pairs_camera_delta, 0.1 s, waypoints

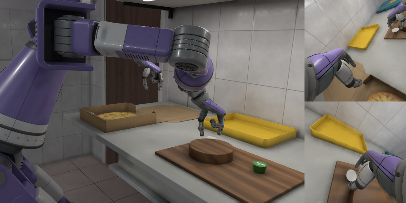R 218 114 1042, -3 98 20, 97 -2 25, 34, tips 15 13 124, 15 81 125, 7 43 74, -10 40 66. L 3 -66 1327, -3 98 21, -100 -1 -8, 29, tips 15 -17 124, 15 -77 126, 6 -44 74, -10 -40 66. Base. Camera 381, 3 -98 -21

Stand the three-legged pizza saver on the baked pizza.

R: position x=-1 y=+17 z=+4 rotation rx=+0.0 ry=+0.0 rz=-0.1 grip=+1 thumb thumb_x=+0 thumb_y=+0 thumb_z=+0 index index_x=+0 index_y=+0 index_z=+0 middle middle_x=+0 middle_y=+0 middle_z=+0 ring ring_x=+0 ring_y=+0 ring_z=+0 | L: position x=+0 y=+1 z=-1 rotation rx=+0.0 ry=-0.4 rz=+0.1 grip=-1 thumb thumb_x=-1 thumb_y=+1 thumb_z=+0 index index_x=+0 index_y=+0 index_z=+0 middle middle_x=+0 middle_y=+0 middle_z=-1 ring ring_x=+0 ring_y=+0 ring_z=+0 | base forward=+0 left=+0 turn_left=+0.0
